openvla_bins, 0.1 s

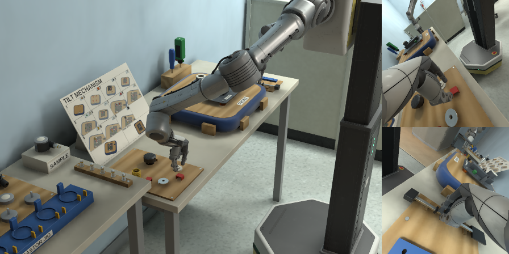R 338 -223 2712, 0 88 48, -48 42 -77, 1, tips 17 41 134, 26 57 135, 8 58 135, -11 43 68. L -41 137 1964, 1 88 48, -49 42 -76, 18, tips 15 -27 134, 17 -74 136, 7 -47 80, -11 -44 71. Base. Camera 1116, 0 -88 -48

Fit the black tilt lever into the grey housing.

128 126 127 128 128 128 0 127 129 129 128 128 128 128 128 128 128 128 128 128 128 128 128 128 128 45 128 128 128 128 128 128 128 128 128 128 128 128 128 128 128
